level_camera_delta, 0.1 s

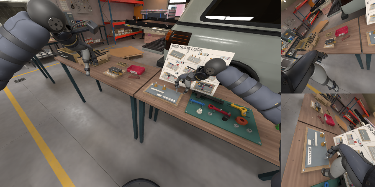R 253 366 461, 1 100 3, -40 -2 92, 44, tips 15 17 124, 24 76 125, 6 76 125, -10 41 65, -21 39 58. L -235 203 426, 0 100 0, 6 0 -100, 96, tips 15 12 123, 21 -106 124, 4 -106 125, -13 -107 122, -28 -104 102. Base. Camera 452, 0 66 76, 100 0 0

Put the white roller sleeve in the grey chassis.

R534503460498497500500t500500500i500500500m500500500r500500501l500500501 L500500500 B500500500
